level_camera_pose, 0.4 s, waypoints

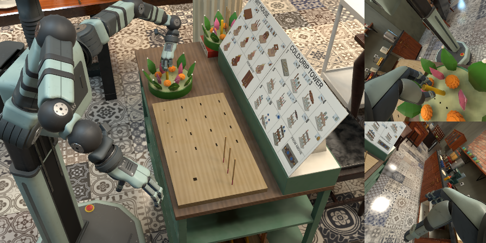R -116 776 589, 0 100 0, 97 0 -24, 81, tips 13 -10 103, 18 89 104, 3 90 105, -11 90 102. L -92 1108 1550, 0 100 0, 23 0 97, 12, tips 12 -27 105, 20 -51 106, 5 -52 105, -8 -34 53. Base. Camera 1214, -1 68 73, 100 2 0
R471694397500600500597500476081t500500500i500500500m500500500r500500500 L477777637500600500523500597012t500500500i500500500m500500500r500500500 B500500500

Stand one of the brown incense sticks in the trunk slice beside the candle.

L477777637500600500523500597026t500506500i500492500m500493500r500500502
